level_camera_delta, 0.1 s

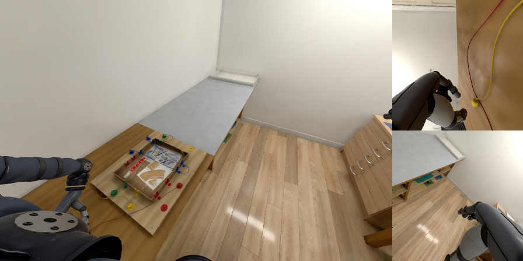R 430 164 195, 0 100 0, 34 0 94, 96, tips 15 -12 123, 21 106 124, 4 106 125, -13 107 122, -28 104 102. L -438 592 139, 57 62 -54, 68 0 73, 14, tips 15 -27 124, 16 -67 126, 6 -44 74, -10 -40 66, -21 -39 59. Base. Head 20 40. Camera 1443, 0 64 77, 100 0 0

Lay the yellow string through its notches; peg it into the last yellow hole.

R501500499 L500500500500500501501t500500500i500500500m500500500r500500500l501500500 B500500500
